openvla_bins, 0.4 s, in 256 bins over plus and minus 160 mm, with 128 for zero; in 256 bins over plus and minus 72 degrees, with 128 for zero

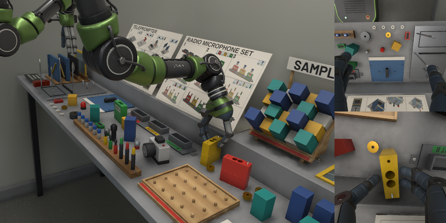R 152 95 966, -10 92 37, -74 -32 59, 33, tips 0 -26 146, 12 24 146, -12 24 146. L -421 -271 1247, -8 93 36, -52 -35 78, 126, tips 0 75 145, 12 -74 147, -12 -74 147. Base. Camera 501, 8 -93 -36

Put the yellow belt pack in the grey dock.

128 128 129 128 128 128 48 128 133 128 128 124 128 128 124 128 128 128 128 128 128 128 255 128 128 128 128 128 128 128 128 128 128 128 128
